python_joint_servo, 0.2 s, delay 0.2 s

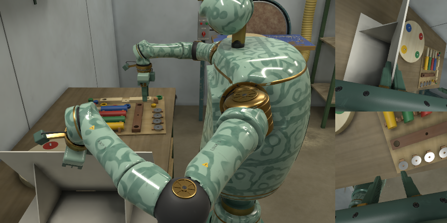R joints 52 73 -44 119 125 -124 84, 382 -368 209, 0 0 -100, 0 -100 0, 44. L joints 80 65 -68 114 109 -74 75, 501 231 290, 41 -46 -79, 1 -86 50, 3. Torso joints 392. Base. Camera 194 898 769, 6 -89 -45, -100 -6 -2
right.servo_j([0.914, 1.265, -0.769, 2.081, 2.185, -2.164, 1.472])
right.gripper.move(0.044)
left.servo_j([1.392, 1.143, -1.180, 1.994, 1.901, -1.288, 1.314])
left.gripper.move(0.003)
torso.move(0.392)
base.move(0.000, 0.000, 0.000)

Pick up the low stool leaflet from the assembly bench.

right.servo_j([0.914, 1.266, -0.769, 2.083, 2.185, -2.165, 1.473])
left.servo_j([1.357, 1.154, -1.183, 2.001, 1.871, -1.248, 1.292])
left.gripper.move(0.000)
